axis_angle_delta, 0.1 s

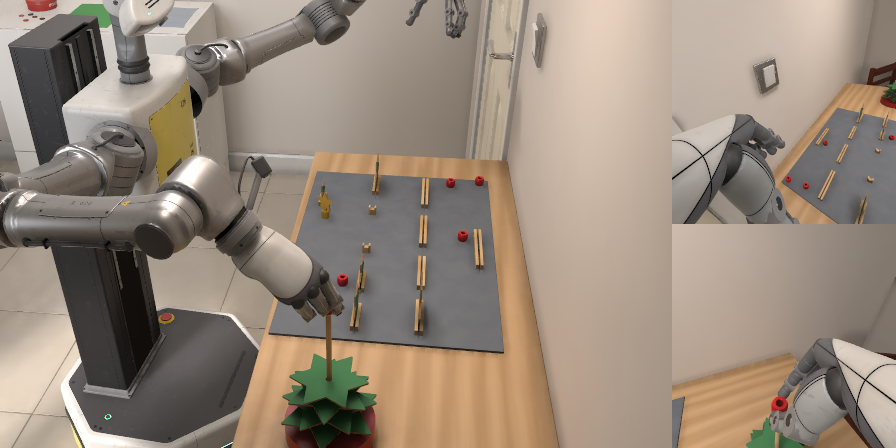R 585 -589 262, 31 39 -87, 78 -62 0, 8, tips 16 34 134, 17 67 135, 7 49 68, -11 46 61. L 639 330 350, -22 -37 -90, -86 52 0, 104, tips 9 10 133, 25 -112 135, 6 -113 135, -11 -113 131. Base. Camera 749 -1334 893, -16 82 -55, 98 19 -1

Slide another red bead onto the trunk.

right position: 0.0 0.0 -0.5; gripper: 0.0; thumb: 0.1 0.8 -0.2; index: 0.1 -0.7 -0.2; middle: 0.0 0.0 0.0; ring: 0.0 0.0 0.0
left position: 0.0 0.0 0.0; index: 0.0 0.0 0.0; middle: 0.0 0.0 0.0
